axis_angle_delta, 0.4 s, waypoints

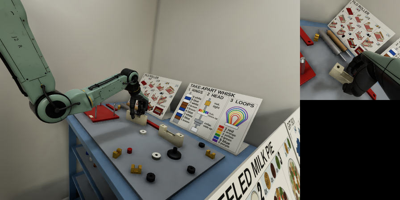R 658 95 58, 0 0 -100, 97 25 0, 42, tips 20 26 149, 31 86 150, 8 87 150, -13 49 79. Base. Camera 121 -541 370, 68 69 -25, 73 -68 13

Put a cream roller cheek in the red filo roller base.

position: 0.0 0.0 -0.9; rotation: -0.42 -0.91 0.04 0.3; gripper: 4.2; thumb: 0.0 0.0 0.0; index: 0.0 0.0 0.0; middle: 0.0 0.0 0.0; ring: 0.0 0.0 0.0
base: 0.0 0.0 0.0
